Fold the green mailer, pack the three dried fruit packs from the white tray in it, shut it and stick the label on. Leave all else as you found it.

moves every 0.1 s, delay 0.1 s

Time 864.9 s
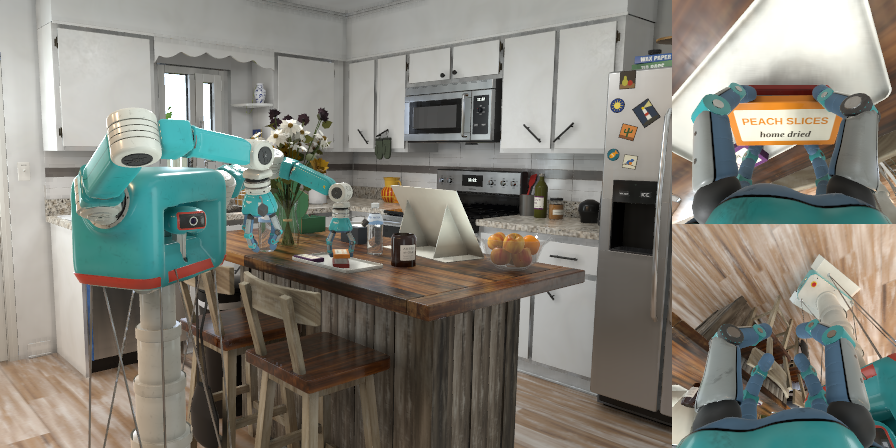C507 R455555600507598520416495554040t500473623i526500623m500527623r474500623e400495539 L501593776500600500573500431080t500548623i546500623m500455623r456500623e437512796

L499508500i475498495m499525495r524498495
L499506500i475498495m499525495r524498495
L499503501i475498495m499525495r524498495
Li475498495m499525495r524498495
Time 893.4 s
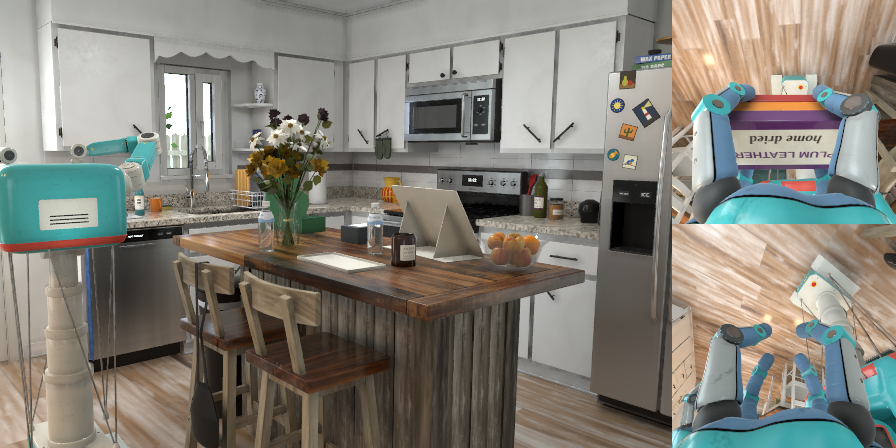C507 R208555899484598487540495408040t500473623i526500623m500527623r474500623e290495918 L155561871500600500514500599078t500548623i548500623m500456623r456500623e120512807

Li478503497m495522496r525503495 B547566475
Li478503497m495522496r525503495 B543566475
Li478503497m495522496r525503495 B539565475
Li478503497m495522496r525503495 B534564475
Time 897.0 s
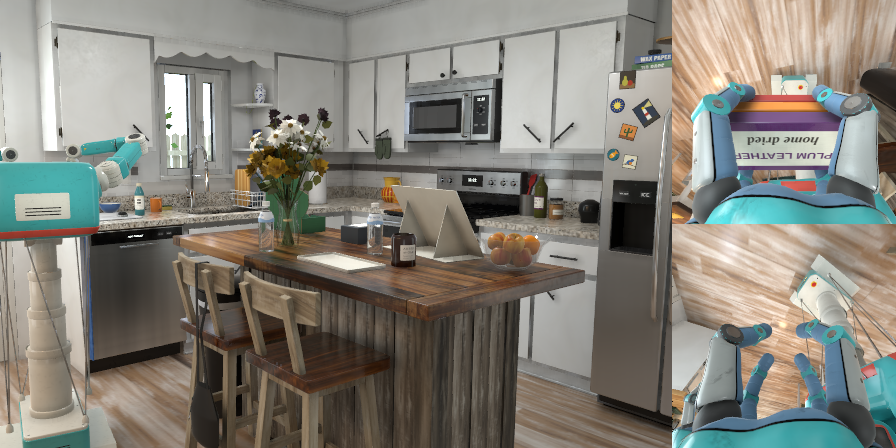C507 R181555966482598491522495403040t500473623i526500623m500527623r474500623e262495971 L124561948500600500532500595078t500548623i548500623m500456623r456500623e076512891

R500499500 Li479503497m494521496r525503495 B538493475
Li479503497m494521496r525503495 B543492472
Li479503497m494521496r525503495 B549492470
Li479503497m494521496r525503495 B554490467
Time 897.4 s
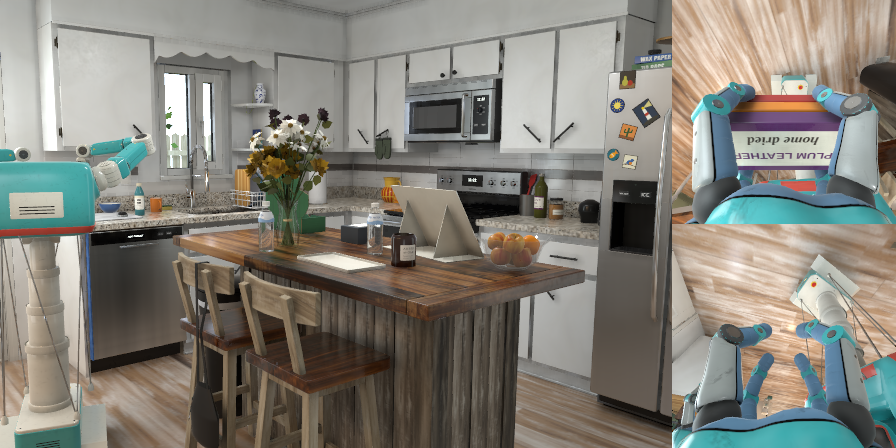C507 R187555985480598493508495400040t500473623i526500623m500527623r474500623e268495978 L128561975500600500545500589078t500548623i548500623m500456623r456500623e073512925

Li479503497m494521496r525503495 B557489464
Li479503497m494521496r525503495 B562488459
L501498500i479504497m494521496r525503495 B566487457
R501499500 L501498501i479504497m494521496r525503495 B569486453
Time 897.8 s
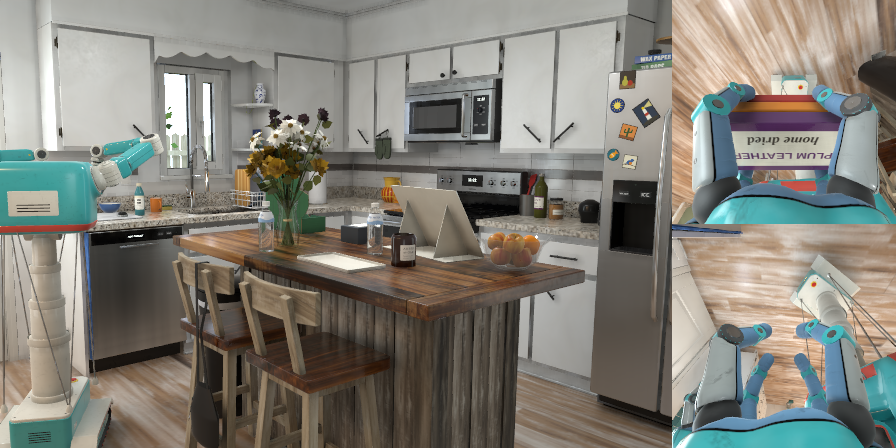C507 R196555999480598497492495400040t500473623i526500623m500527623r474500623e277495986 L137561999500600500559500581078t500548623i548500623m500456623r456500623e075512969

R501499500 Li480504497m494521496r525503495 B572484451
Li480504497m494521496r525503495 B575483449
Li480504497m494521496r525503495 B577482449
L501499500i480504497m494521496r525503495 B578480447
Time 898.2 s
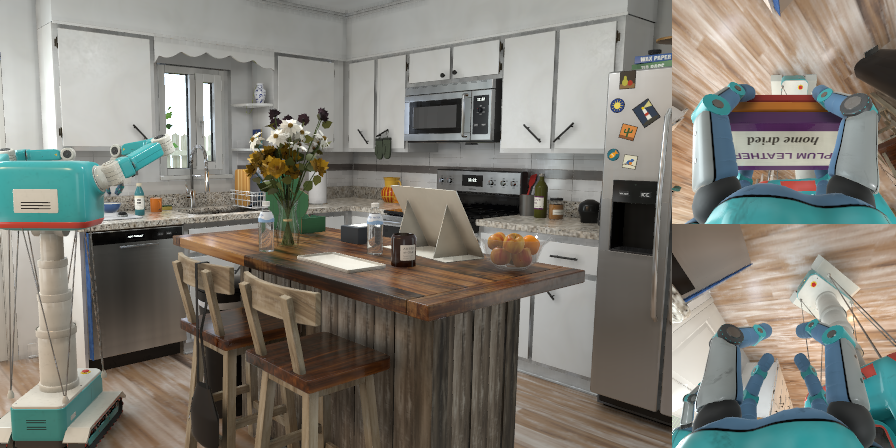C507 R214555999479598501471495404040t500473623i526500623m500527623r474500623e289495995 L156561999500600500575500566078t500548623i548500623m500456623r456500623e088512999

R501499500 Li480504497m494521496r525503495 B578479446
Li480504497m494521496r525503495 B578478446
Li480504497m494521496r525503495 B577476449
Li480504497m494521496r525503495 B575475450
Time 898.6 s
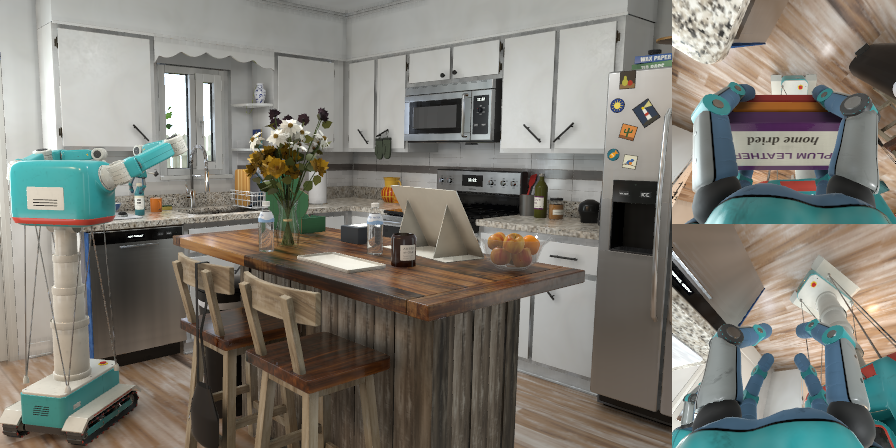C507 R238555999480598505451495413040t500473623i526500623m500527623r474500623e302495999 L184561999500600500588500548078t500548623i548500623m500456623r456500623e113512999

Li480504497m494521496r525503495 B574473451
Li480504497m494521496r525504495 B572472453
Li480504497m494521496r525504495 B569471455
Li480504497m494521496r525504495 B565469459
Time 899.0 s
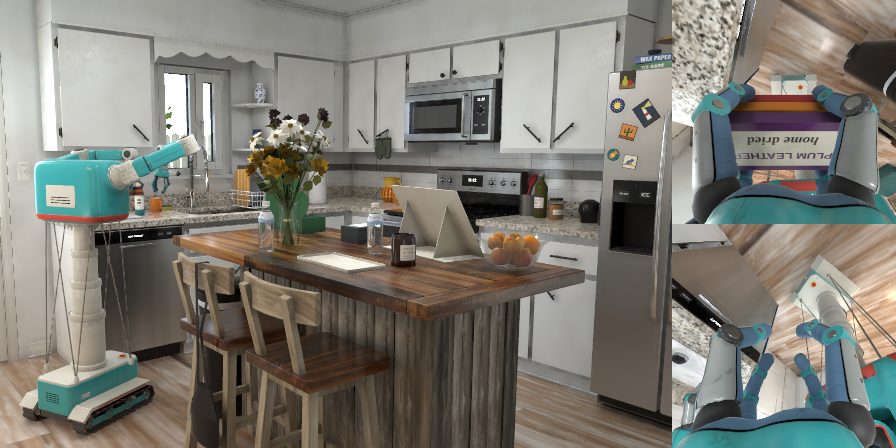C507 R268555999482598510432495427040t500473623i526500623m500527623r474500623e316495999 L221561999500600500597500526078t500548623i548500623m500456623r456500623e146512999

Li480504497m494521496r525504495 B562468463
Li480504497m494521496r525504495 B558467467
Li480504497m494521496r525504495 B553466470
Li480504497m494521496r525504495 B548465474
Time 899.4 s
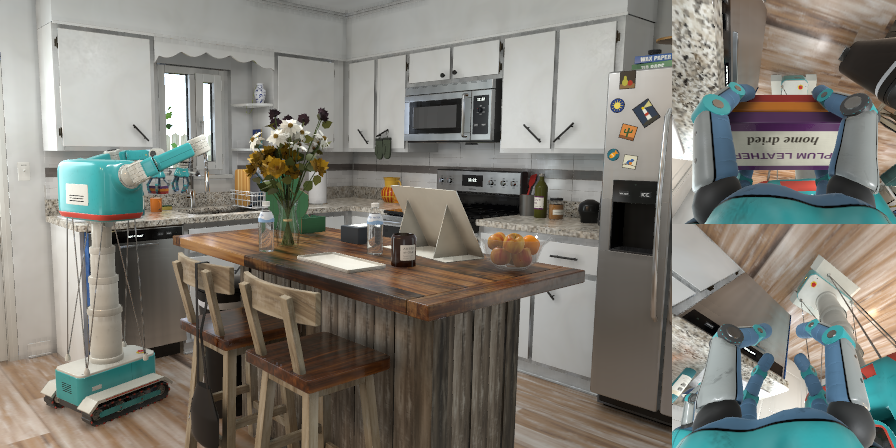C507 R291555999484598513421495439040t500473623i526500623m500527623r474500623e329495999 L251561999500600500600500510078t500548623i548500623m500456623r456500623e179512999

Li480504497m494521496r525504495 B543463479
Li480504497m494521496r525504495 B538462484
Li480504497m494521496r525504495 B532461489
Li480504497m494521496r525504495 B526460495
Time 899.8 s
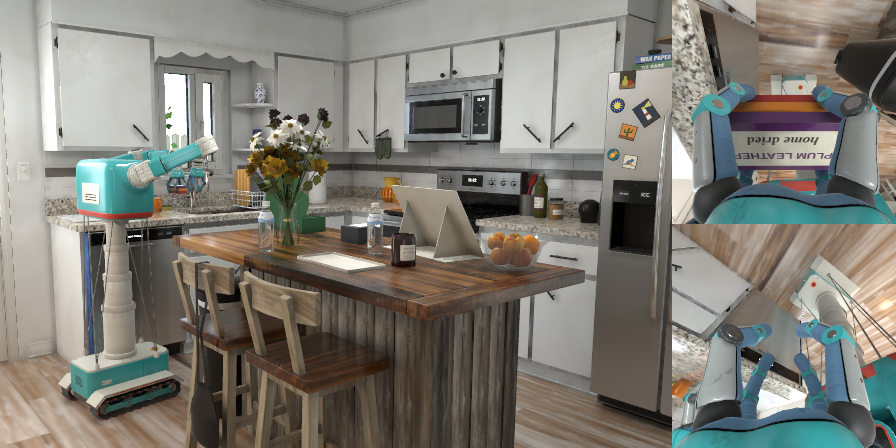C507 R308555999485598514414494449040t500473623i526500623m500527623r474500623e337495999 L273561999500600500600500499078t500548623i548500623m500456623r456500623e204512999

Li480504497m494521496r525504495 B520459501
Li480504497m494521496r525504495 B514458506
R498498499 Li480504497m494521496r525504495 B507458511
Li480504497m494521496r525504495 B501457517
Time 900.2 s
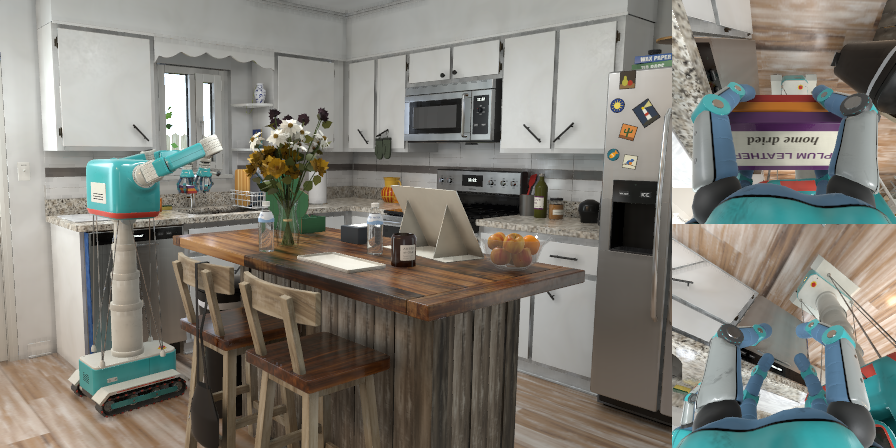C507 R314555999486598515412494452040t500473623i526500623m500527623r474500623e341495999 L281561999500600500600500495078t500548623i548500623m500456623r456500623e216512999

L497497499i480504497m494521496r525504495
Li480504497m494521496r525504495
Li480504497m494521496r525504495
Li480504497m494521496r525504495
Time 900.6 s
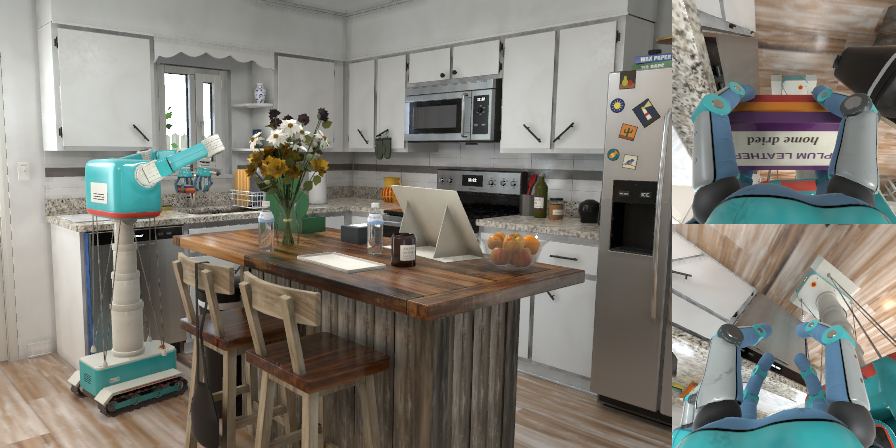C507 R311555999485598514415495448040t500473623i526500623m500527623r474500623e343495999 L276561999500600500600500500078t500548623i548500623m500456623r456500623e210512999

Li480504497m494521496r525504495
L499498499i480504497m494521496r525504495
Li480504497m494521496r525504495
Li480504497m494521496r525504495
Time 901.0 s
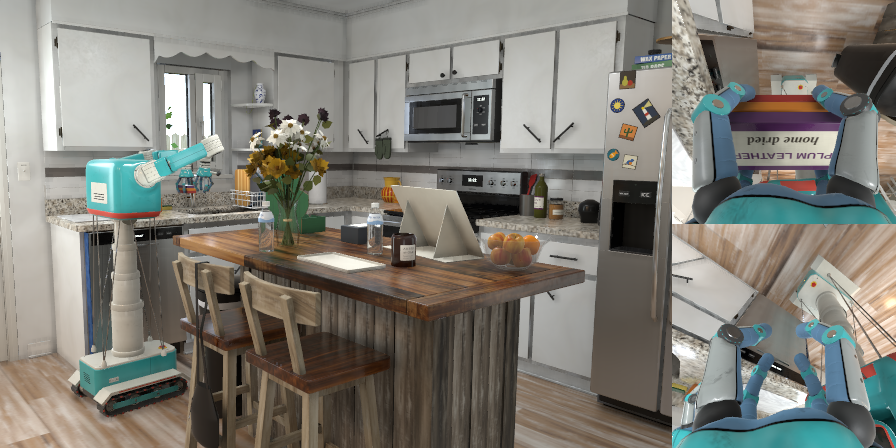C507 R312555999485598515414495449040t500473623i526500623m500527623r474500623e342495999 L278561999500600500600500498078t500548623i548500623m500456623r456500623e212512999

Li480504497m494521496r525504495
Li480504497m494521496r525504495 B501500500
Li480504497m494521496r525504495 B507500498
Li480504497m494521496r525504495 B518500487
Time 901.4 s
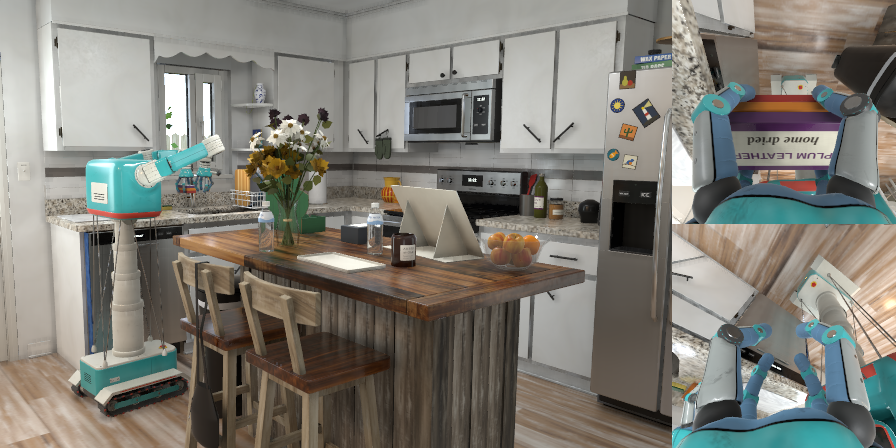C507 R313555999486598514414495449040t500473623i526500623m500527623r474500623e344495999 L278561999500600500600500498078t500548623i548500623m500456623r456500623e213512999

Li480504497m494521496r525504495 B532499483
Li480504497m494521496r525504495 B544500495
Li480504497m494521496r525504495 B552500493
Li480504497m494521496r525504495 B555500488
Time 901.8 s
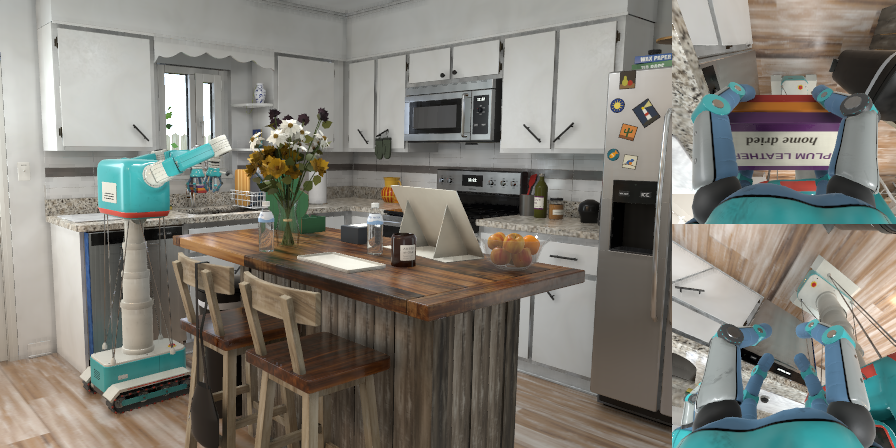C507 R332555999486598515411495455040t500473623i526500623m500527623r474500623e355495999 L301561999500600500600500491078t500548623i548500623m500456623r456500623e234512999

Li480504497m494521496r525504495 B552500488
Li480504497m494521496r525504495 B545499492
Li481504497m494521496r525504495 B534499497
Li481504497m494521496r525504495 B519498505
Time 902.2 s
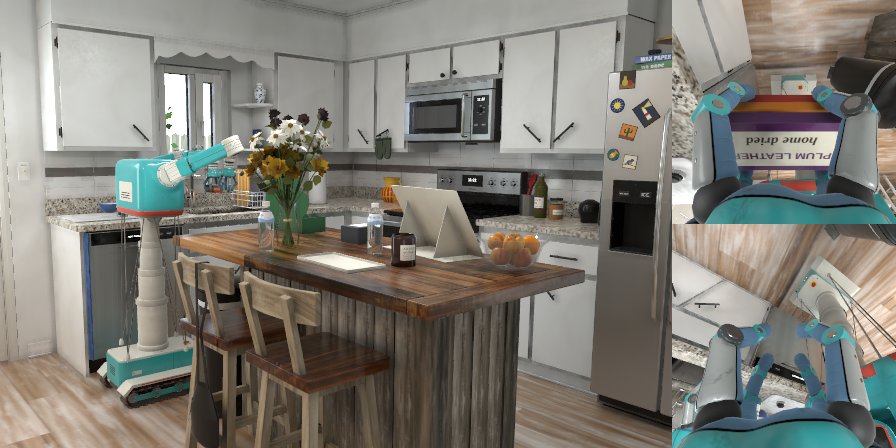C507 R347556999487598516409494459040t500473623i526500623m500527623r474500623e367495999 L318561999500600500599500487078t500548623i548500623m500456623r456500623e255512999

Li481504497m494521496r525504495 B509498510
Li480504497m494521496r525504495 B510498506
Li480504497m494521496r525504495 B518498503
Li480504497m493521496r525504495 B527499503
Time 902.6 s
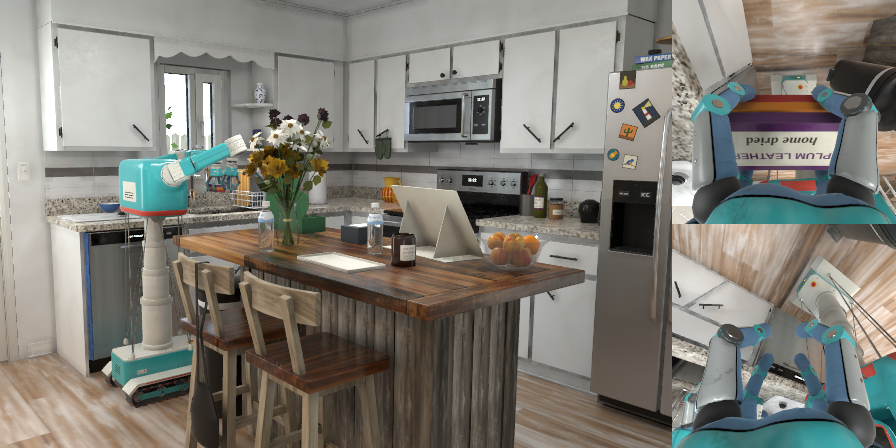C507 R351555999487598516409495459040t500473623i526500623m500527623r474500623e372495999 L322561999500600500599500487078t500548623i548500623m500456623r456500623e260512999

Li481504497m493520496r525504495 B536499507
Li481504497m493520496r525504495 B544500507
Li481504497m493520496r525504495 B551500508
Li481504497m493520496r525504495 B557500509
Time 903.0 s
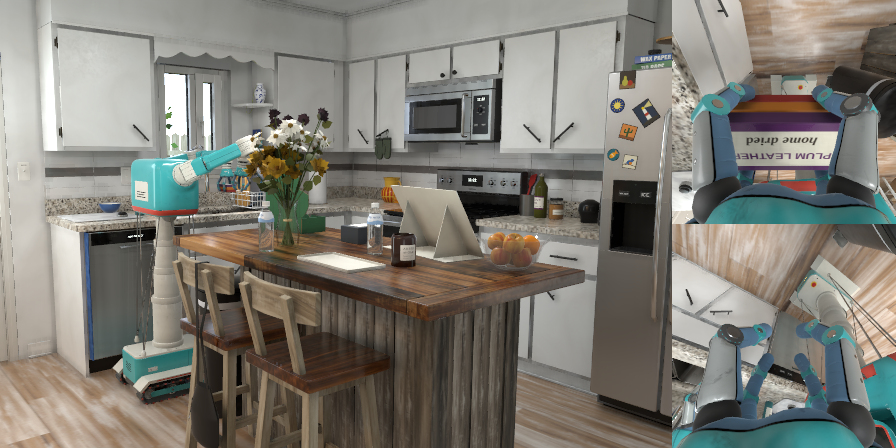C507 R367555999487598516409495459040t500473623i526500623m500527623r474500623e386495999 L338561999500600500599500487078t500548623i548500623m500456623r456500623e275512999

Li481504497m493520496r525504495 B563501508
Li481504497m493520496r525504495 B567501508
Li481504497m493520496r525504495 B568502508
Li481504497m493520496r525504495 B569502508
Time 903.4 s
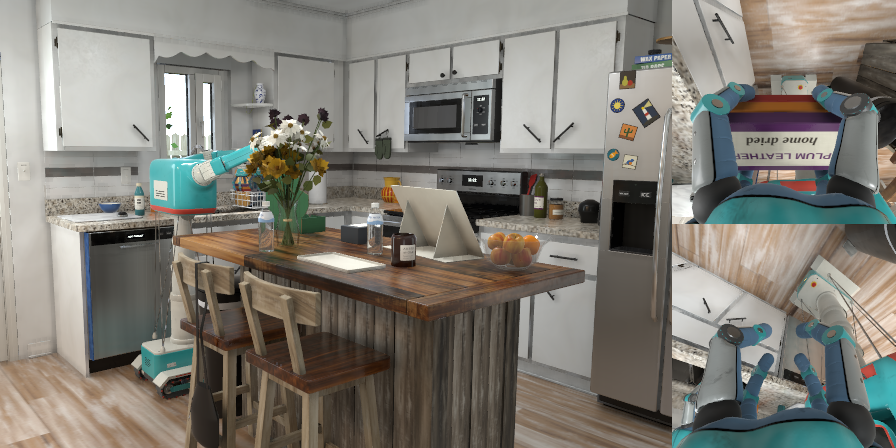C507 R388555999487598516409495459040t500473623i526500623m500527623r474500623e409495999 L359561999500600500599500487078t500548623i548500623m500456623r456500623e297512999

Li481504497m493520496r525504495 B569502505
Li481504497m493520496r525504495 B567503504
Li481504497m493520496r525504495 B563503503
Li481504497m493520496r525504495 B558503500
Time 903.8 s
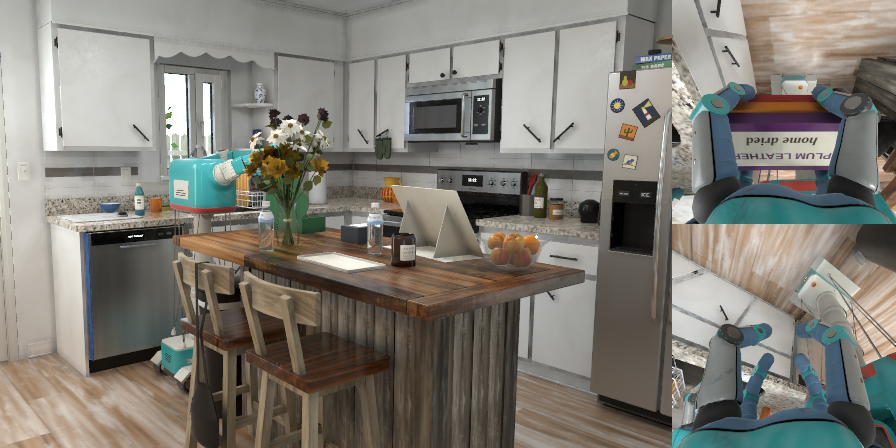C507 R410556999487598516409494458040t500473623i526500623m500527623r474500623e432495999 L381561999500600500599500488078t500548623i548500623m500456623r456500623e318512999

Li481504497m493520496r525504495 B552503497
Li481504497m493520496r525504495 B545503496
Li481504497m493520496r525504495 B538503494
Li481504497m493520496r525504495 B529503493
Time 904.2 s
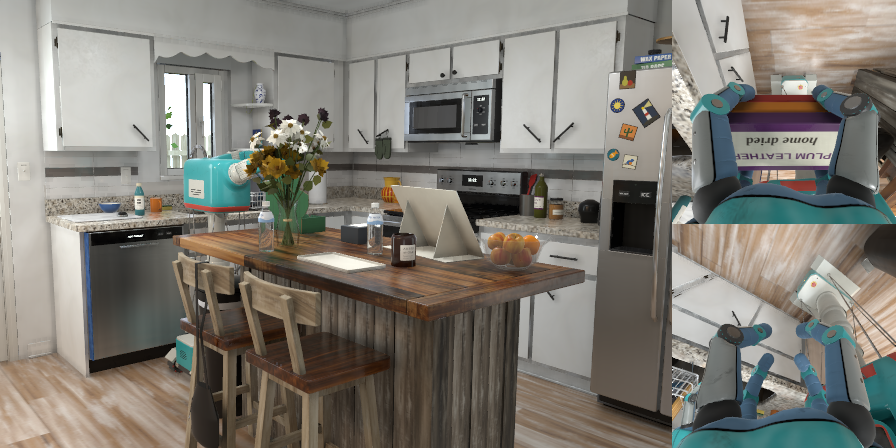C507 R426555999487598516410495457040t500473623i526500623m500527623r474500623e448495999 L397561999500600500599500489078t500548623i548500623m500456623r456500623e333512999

Li481504497m493520496r525504495 B519502493
Li481504497m493520496r525504495 B510502493
Li481504497m493520496r525504495 B506502493
Li481504497m493520496r525504495 B511502493
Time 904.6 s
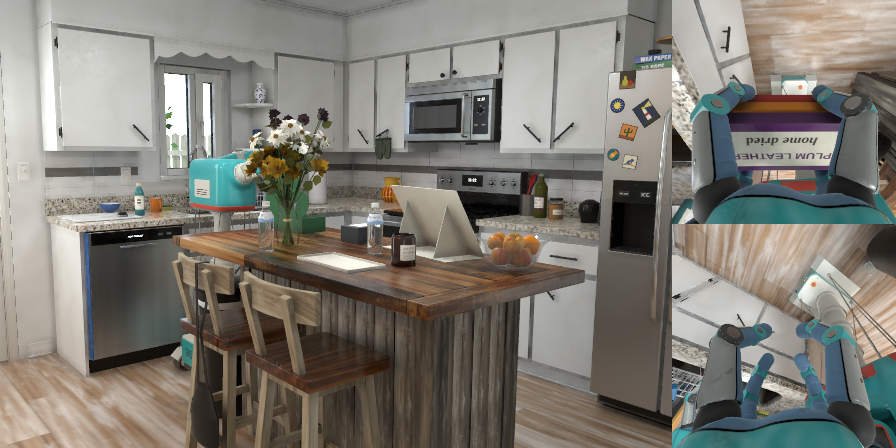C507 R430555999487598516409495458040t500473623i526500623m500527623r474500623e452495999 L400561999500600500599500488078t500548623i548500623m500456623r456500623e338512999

Li481504497m493520496r525504495 B521502489
Li481504497m493520496r525504495 B531501482
Li481504497m493520496r525504495 B540500474
Li481504497m493520496r525504495 B549499468
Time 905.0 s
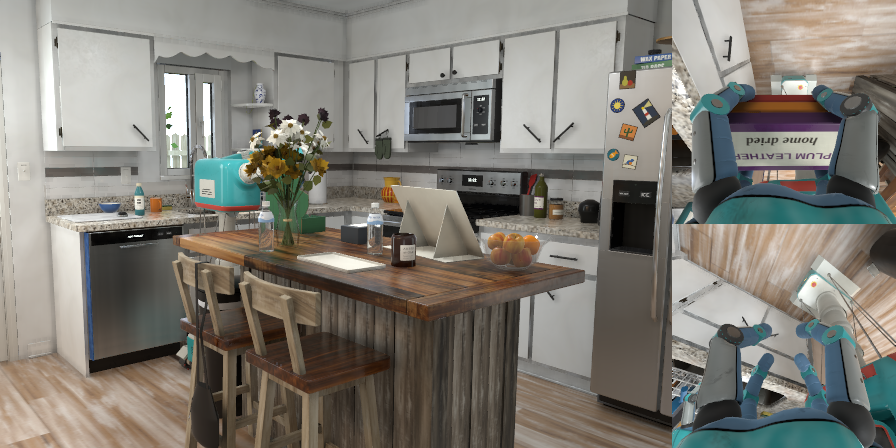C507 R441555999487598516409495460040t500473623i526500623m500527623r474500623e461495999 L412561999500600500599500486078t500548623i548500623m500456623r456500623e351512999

R499498498 Li481504497m493520496r525504495 B556498466
L500498499i481504497m493520496r525504495 B561496465
Li481504497m493520496r525504495 B565495465
Li481504497m493520496r525504495 B568494470
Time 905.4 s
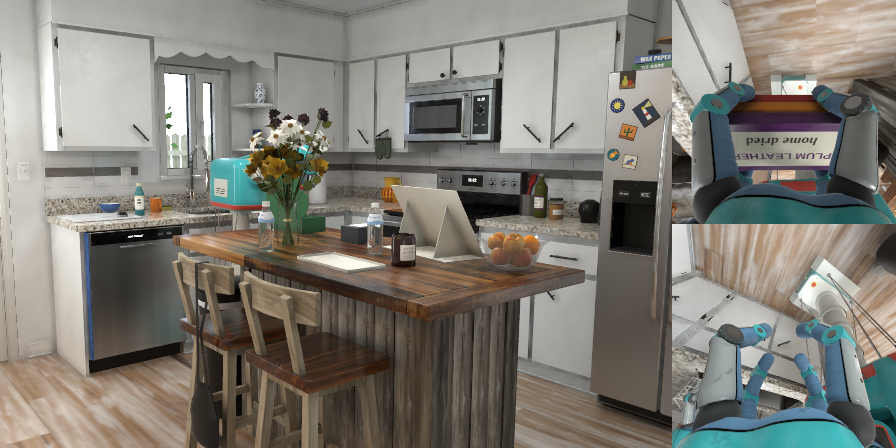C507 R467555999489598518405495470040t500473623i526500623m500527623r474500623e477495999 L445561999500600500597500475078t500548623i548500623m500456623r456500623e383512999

Li481504497m493520496r525504495 B568493475
Li481504497m493520496r525504495 B566493483
L499498500i481504497m493520496r525504495 B563492490
Li481505497m493520496r525504495 B557492494
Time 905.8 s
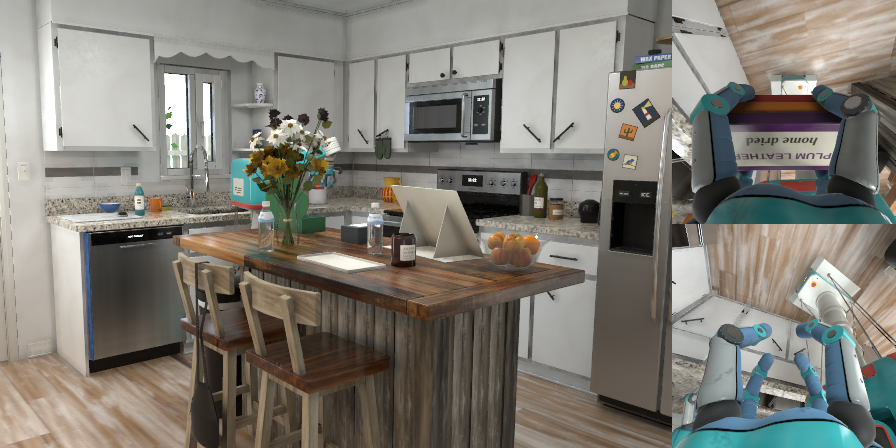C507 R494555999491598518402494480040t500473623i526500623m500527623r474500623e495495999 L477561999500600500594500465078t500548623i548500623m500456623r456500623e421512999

Li481505497m493520496r525504495 B550492501
Li481505498m493520496r525504495 B542492506
Li481505498m493520497r525504495 B533491510
Li481505497m493520496r525504495 B524491514
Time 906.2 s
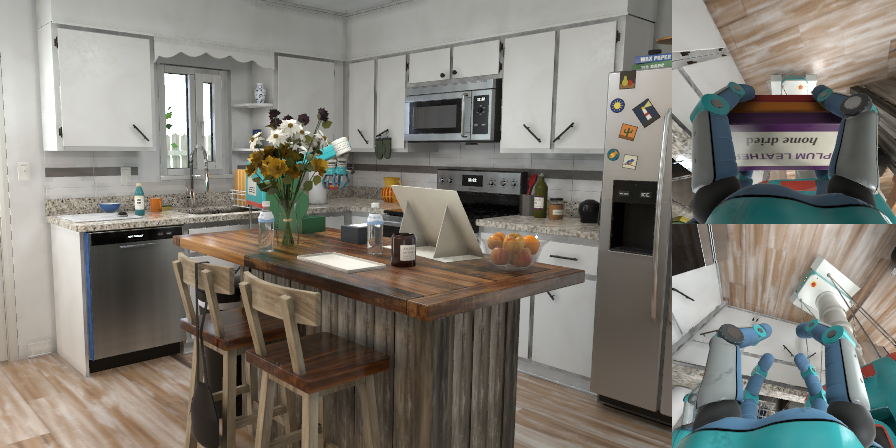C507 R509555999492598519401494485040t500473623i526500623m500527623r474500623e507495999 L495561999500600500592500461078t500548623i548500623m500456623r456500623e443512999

Li481505497m493520496r525504495 B513491519
Li481505497m493520496r524504495 B507491518
Li481505497m493520496r524504495 B508492500
Li481505498m493520497r525505495 B513492488
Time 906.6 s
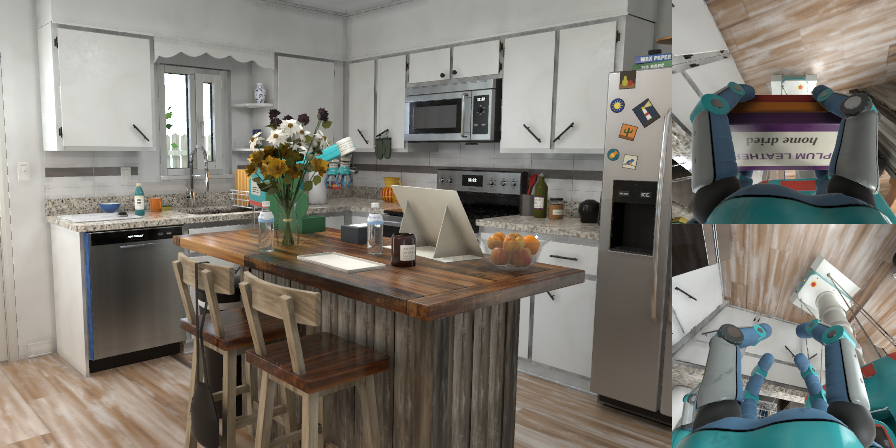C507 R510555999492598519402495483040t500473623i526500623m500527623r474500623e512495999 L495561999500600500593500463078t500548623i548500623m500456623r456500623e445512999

Li481505498m493520497r525505495 B518492482
Li481505498m493520497r525505495 B524491479
Li481505497m493520496r524505495 B530491478
L500499499i481505497m493520496r524505495 B535489477
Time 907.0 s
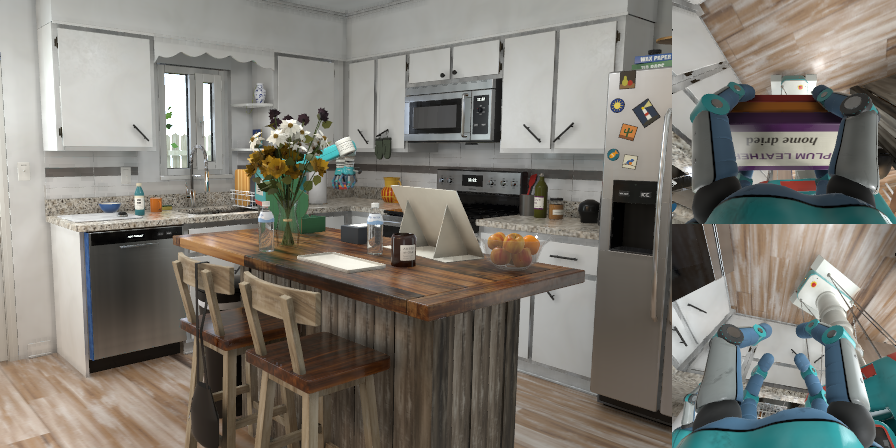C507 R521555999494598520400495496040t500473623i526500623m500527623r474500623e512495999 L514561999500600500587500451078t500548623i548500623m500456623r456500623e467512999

L501499499i481505497m493520496r524505495 B541489471
Li481505498m493520496r525505495 B546488465
R500499499 Li481505498m493520496r525505495 B550487460
R500499499 Li481505498m493520497r525505495 B554485456
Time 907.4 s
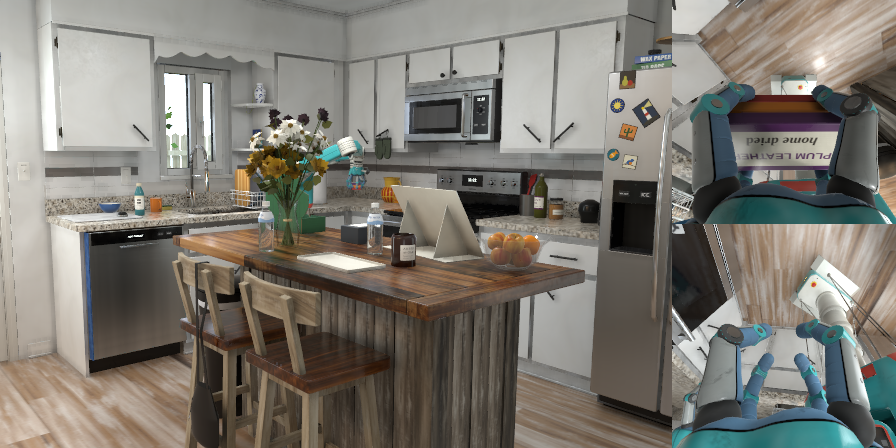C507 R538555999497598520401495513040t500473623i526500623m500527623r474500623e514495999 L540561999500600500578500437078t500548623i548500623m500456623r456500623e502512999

L500498499t499484498i481505498m493520497r524505495 B558484452
Li481505497m493520496r524505495 B561483447
Li481505498m493520497r525505495 B563481443
Li481505498m493520497r525505495 B565480441
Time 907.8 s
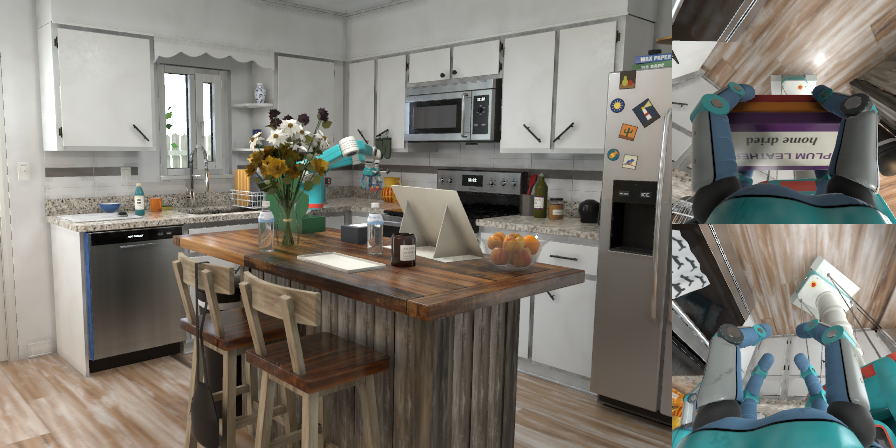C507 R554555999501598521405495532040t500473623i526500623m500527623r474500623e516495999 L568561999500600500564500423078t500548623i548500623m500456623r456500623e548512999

R499499499 L499498499i481505498m493520497r525505495 B567478441
Li481505497m493520496r524505495 B568476439
Li481505497m493520496r524505495 B567474438
Li481505498m493519496r524505495 B567472438
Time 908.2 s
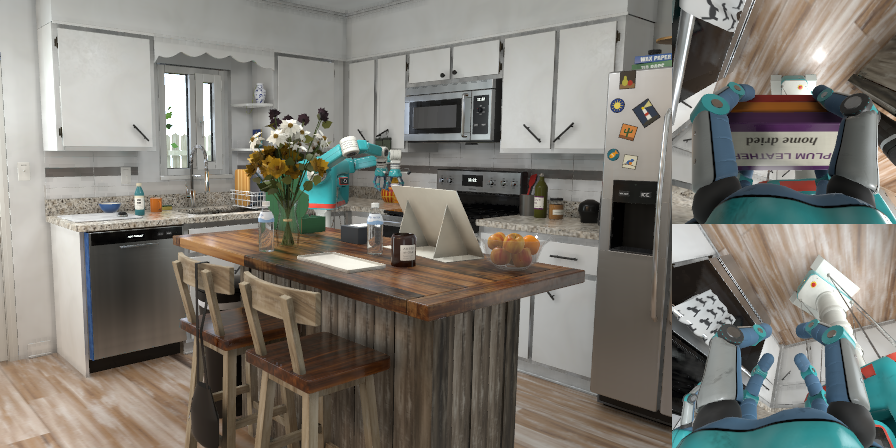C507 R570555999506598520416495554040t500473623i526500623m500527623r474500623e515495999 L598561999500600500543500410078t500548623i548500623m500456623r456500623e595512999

Li481505498m493519497r525505495 B566470441
Li481505498m493519497r525505495 B564468442
Li481505498m493519497r525505495 B562466444
Li481505498m493519497r524505495 B560465448
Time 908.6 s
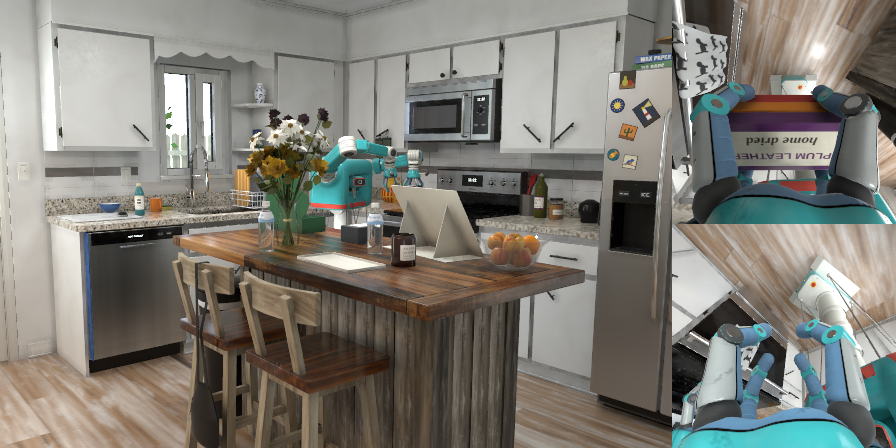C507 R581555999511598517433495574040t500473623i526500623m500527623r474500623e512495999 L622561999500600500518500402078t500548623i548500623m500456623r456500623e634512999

Li481505498m493519497r524505495 B556463452
Li481505498m493519497r524505495 B553461456
Li481505498m493519497r525505495 B549459462
Li481505498m493519497r525505495 B544458467
